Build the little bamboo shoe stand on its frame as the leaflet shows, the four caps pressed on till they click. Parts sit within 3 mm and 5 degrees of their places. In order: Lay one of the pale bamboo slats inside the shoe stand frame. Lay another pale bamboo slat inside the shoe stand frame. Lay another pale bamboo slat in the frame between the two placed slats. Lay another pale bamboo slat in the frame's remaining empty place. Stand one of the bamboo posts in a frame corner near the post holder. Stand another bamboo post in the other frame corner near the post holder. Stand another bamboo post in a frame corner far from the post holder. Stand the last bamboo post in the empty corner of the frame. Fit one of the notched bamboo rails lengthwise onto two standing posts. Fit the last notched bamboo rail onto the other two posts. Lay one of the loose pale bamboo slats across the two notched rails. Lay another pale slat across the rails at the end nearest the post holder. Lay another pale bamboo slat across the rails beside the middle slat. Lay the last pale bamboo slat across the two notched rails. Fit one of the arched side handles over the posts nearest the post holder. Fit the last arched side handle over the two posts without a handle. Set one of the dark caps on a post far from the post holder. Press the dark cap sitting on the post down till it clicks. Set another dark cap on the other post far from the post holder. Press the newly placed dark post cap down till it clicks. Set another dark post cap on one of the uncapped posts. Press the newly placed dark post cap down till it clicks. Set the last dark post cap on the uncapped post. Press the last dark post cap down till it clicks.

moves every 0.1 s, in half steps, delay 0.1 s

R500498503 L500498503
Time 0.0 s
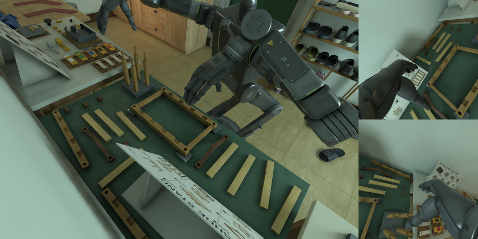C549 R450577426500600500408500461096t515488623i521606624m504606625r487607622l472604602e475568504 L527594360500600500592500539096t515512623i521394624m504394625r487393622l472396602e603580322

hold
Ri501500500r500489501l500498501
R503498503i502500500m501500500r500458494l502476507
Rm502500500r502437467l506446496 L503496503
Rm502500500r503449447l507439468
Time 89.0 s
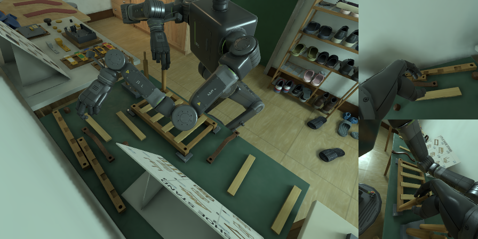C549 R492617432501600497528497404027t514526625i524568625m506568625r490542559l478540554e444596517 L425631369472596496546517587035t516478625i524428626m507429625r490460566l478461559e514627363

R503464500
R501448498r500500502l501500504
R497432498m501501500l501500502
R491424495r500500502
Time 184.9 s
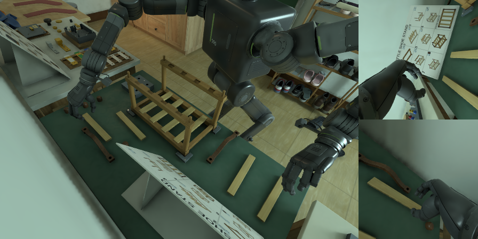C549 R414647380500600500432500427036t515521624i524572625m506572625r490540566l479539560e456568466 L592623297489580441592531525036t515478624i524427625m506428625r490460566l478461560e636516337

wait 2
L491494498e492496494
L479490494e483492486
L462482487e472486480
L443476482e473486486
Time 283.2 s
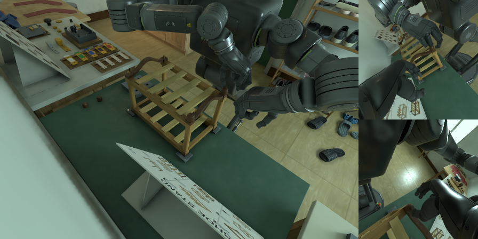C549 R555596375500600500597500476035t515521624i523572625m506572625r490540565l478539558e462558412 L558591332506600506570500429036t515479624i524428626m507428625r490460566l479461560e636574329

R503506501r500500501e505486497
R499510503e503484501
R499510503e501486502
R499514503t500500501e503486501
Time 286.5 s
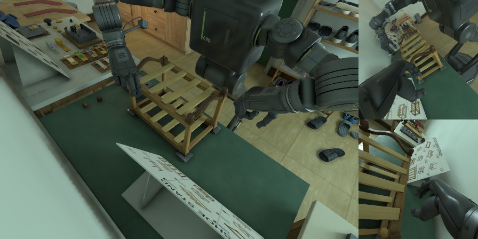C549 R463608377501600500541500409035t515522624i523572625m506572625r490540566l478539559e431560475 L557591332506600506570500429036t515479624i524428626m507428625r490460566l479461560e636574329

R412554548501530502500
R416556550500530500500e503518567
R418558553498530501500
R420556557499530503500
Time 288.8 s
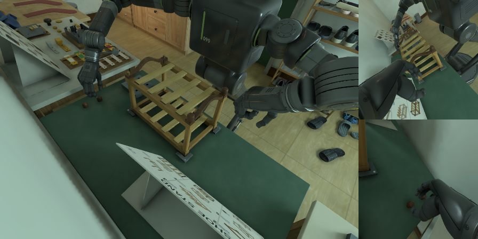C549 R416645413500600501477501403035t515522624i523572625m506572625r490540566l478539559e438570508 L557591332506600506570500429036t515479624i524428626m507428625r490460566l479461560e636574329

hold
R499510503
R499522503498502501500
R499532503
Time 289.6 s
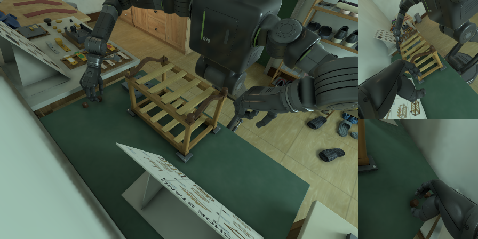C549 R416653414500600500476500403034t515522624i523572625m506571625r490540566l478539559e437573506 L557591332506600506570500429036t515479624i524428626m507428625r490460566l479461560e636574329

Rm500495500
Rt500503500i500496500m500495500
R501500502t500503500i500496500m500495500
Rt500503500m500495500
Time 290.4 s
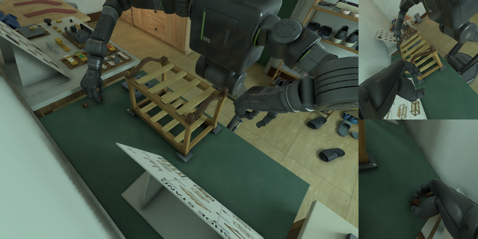C549 R416654414500600500476500403020t515527624i523562625m506561626r490540566l478539559e437573506 L557591332506600506570500429036t515479624i524428626m507428625r490460566l479461560e636574329

Ri500496500
Ri500496500
Rt501505500i500500499m500499500
Rt501507499m500498500r500500498l501500498
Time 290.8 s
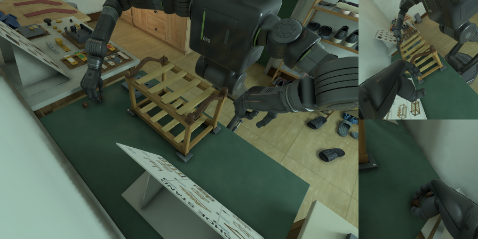C549 R416654414500600500476500403020t515526624i524560625m506562625r490540566l478539559e437573506 L557591332506600506570500429036t515479624i524428626m507428625r490460566l479461560e636574329

R500494500r500500497
R500486500i499497500m500497499l501500497
R504472502r500500497
R512458505t500505499i499495499m500496498r500500497l500500498
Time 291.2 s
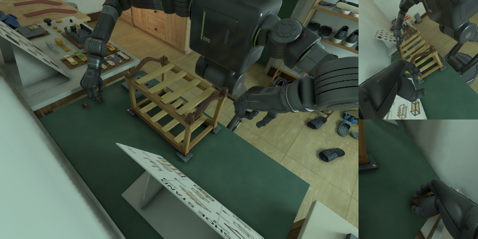C549 R416652414500600500476500403018t515528624i524561626m506562625r490540563l479539556e437573507 L557591332506600506570500429036t515479624i524428626m507428625r490460566l479461560e636574329

R527442510500498500500l500501498
R542428518500492500500i500496499m500497499r500501498
R554422522500482500500i500497499l500501498
R557424523500470500500t501507498r500501498
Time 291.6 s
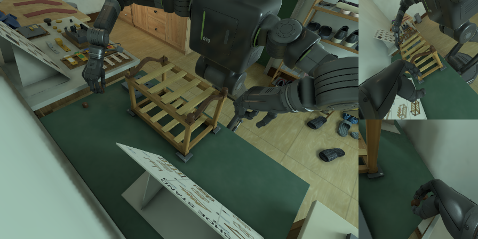C549 R423639417499600500481500402018t515528624i524561625m506561625r490541560l479540554e441569514 L557591332506600506570500429036t515479624i524428626m507428625r490460566l479461560e636574329

R556430521501462497500t501508498m500497499
R552434519501460497500i499496499m500496499r499501498l500501499
R552436519501458497500t501508498l500501498
R552440519500458500500m500496498r500501498
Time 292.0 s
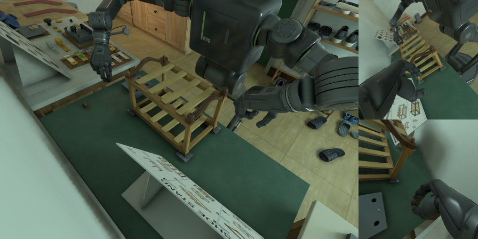C549 R434626421500600500508500400017t515528624i524561625m506561625r490542558l478541552e444566520 L557591332506600506570500429036t515479624i524428626m507428625r490460566l479461560e636574329

R553440521500458500500r500501498
R553440521500460500500
R555442520501460497500
R555442520501460497500
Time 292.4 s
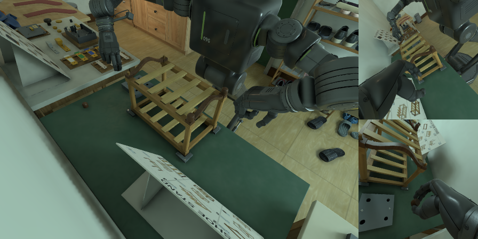C549 R445614425499600500536500407017t515529624i524561625m506561625r490543556l478542551e446565523 L557591332506600506570500429036t515479624i524428626m507428625r490460566l479461560e636574329

R556444521501460497500
R558444522500460500500
R560450521500460500500
R563452522502458499500
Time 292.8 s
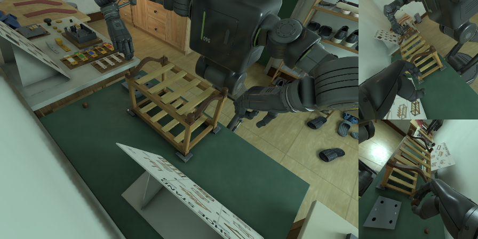C549 R457603430499600499560500420017t515529624i524561625m506561625r490543556l478542551e446564523 L557591332506600506570500429036t515479624i524428626m507428625r490460566l479461560e636574329

R566458520502458499500e490486487
R569464516502460499500e488484484
R576472512501460497500e484484477
R578482509501460497500t501507499m500497499
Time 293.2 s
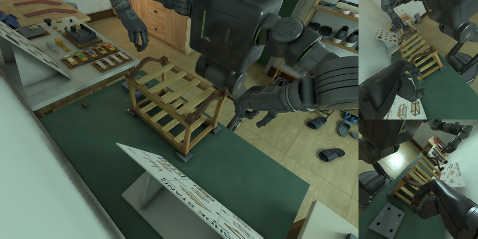C549 R471595433500600500581500441017t515529624i524561625m506561625r490543556l478542551e444561520 L557591332506600506570500429036t515479624i524428626m507428625r490460566l479461560e636573329

R577492502500460500500t501506499
R577504498500462500500t500505499i499497499r500500501l500500501
R569512493501466497500
R559514490501470497500m500498499e477488447 Le499500498
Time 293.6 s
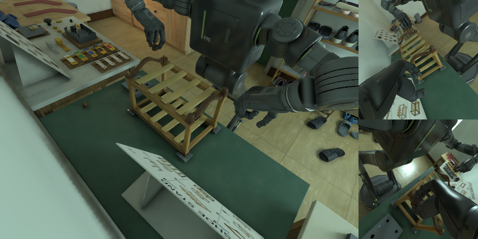C549 R486596433500600500593500464018t515528624i523561625m506561625r490543557l478542552e439559510 L558591332506600506570500429036t515479624i524428626m507428625r490460566l479461560e636573329

R543510492499478498500r500499501l501499501
R527508494500486500500
R514504497500492500500
hold
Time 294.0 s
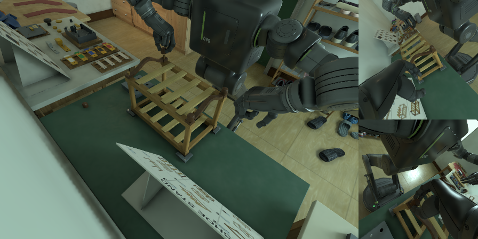C549 R493598431500600500597500476018t515528624i523561625m506561625r490542558l479541553e436558503 L558591332506600506570500429036t515479624i524428626m507428625r490460566l479461560e636573329

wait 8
R498500501
hold
hold
R498498501
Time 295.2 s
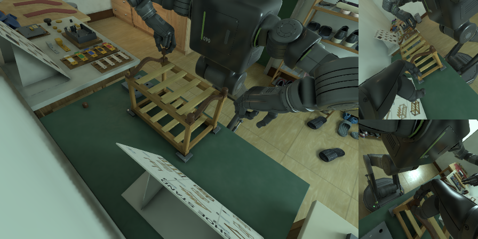C549 R493598432500600500597500476018t515528624i523561625m506561625r490542558l479541553e436558503 L558591332506600506570500429036t515479624i524428626m507428625r490460566l479461560e636573329

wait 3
R500500500499500498500
hold
R498502501
R498504501
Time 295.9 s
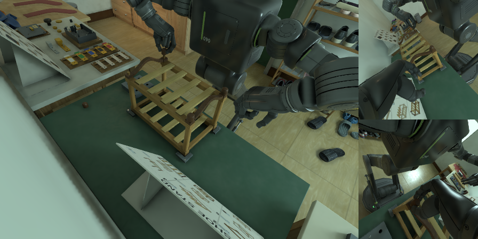C549 R493598431501600500597499476018t515528624i523561625m506561625r490542558l479541553e436558503 L558591332506600506570500429036t515479624i524428626m507428625r490460566l479461560e636573329

R498508501
R500510500
R500512500
R500510500
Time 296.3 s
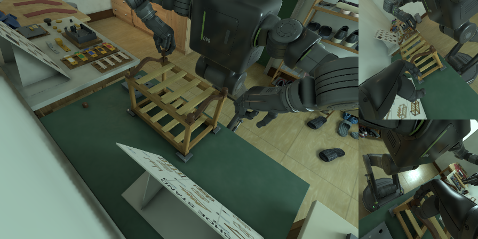C549 R493600431501600500597499476018t515528624i523561625m506561625r490542558l479541553e436559503 L558591332506600506570500429036t515479624i524428626m507428625r490460566l479461560e636573329

R498510501
R498508501
hold
hold
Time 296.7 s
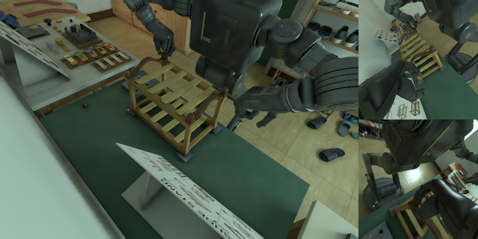C549 R493602431501600500597499476018t515528624i523561625m506561625r490542558l479541553e436560503 L558591332506600506570500429036t515479624i524428626m507428625r490460566l479461560e636573329

hold
R500498500t501504499i500498499m500498500
R500496500t500501500i500499500m500499500
Rt500499500i500501500m500501500
Rt500499500i500502500m500502500
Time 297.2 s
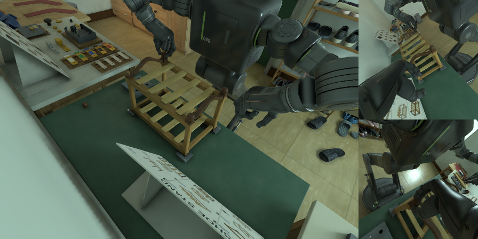C549 R493601431501600500597499476019t515527625i524561625m506562625r490542558l479541553e436559503 L558591332506600506570500429036t515479624i524428626m507428625r490460566l479461560e636573329

Rt500498500i500502500m500503500
R499498503t500497500i500503500m500503500
R499490503t500494500i500508500m500507500r500500502l500500501
R500482500t500496500i500508500m500507500r500499504l500498503
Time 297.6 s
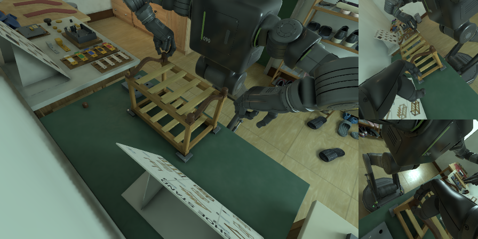C549 R493601432501600500597499476025t515525625i524564625m506565625r490542558l479541553e436559503 L558591332506600506570500429036t515479624i524428626m507428625r490460566l479461560e636573329

R502476499r500499504l501498503
R504476500r500499505l501498503
R514480497i500501500m500501500r500499503l500500502
R524488493r500500502l500500502
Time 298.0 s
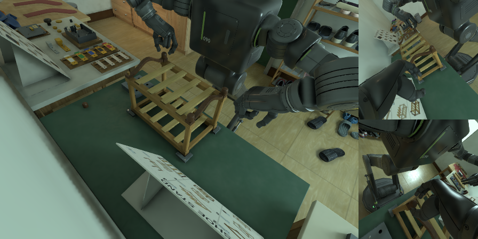C549 R494597431501600500597499476035t515521625i524571625m506571625r490540564l479538557e436558502 L558591332506600506570500429036t515479624i524428626m507428625r490460566l479461560e636573329

R526498492r500500502
R522504494l500500502
R512506498
R504508500500500500500
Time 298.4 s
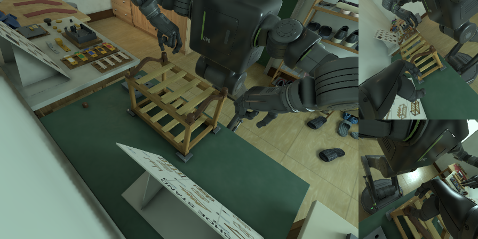C549 R498597430501600500597499476035t515521625i524572625m507572625r490540566l479538559e434557498 L558591332506600506570500429036t515479624i524428626m507428625r490460566l479461560e636573329

R500510500
R498512501
R498514501
R498518501
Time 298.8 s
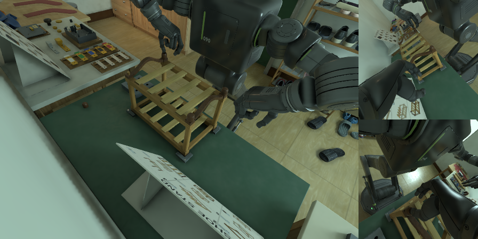C549 R499598430500600500597500476036t514521624i524572625m507572625r490540566l478538559e434557497 L558591332506600506570500429036t515479624i524428626m507428625r490460566l479461560e636573329

R499518503t501501500
hold
hold
hold
